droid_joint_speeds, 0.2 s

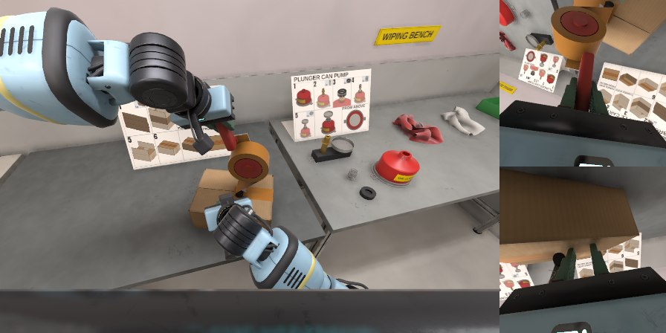R joints 29 -1 -56 111 -13 -85 39, 411 74 119, 72 25 -64, -32 95 0, 27. L joints 116 35 -96 116 72 -65 87, 476 60 342, 57 -29 -77, 11 95 -28, 22. Torso joints 520. Base. Head 0 45. Camera 86 0 597, 71 0 -71, 0 -100 0

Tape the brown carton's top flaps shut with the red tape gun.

[0.00, 0.00, 0.00, 0.01, 0.00, 0.00, 0.00, 0.75, -0.09, 0.71, 0.01, 0.18, 0.12, 0.39, -0.34, 1.00, 0.000, 0.000, 0.000, 0.00, 0.00, 0.00]
